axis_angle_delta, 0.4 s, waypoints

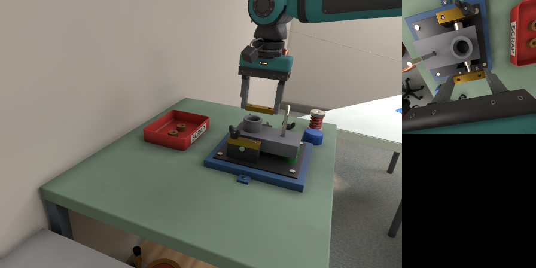R 772 1 954, 0 0 -100, 96 27 0, 68. Camera 467 611 1190, 56 -71 -43, -77 -63 4

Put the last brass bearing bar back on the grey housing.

position: 0.0 0.0 -0.4; rotation: 0.30 -0.94 0.15 0.1; gripper: 5.6
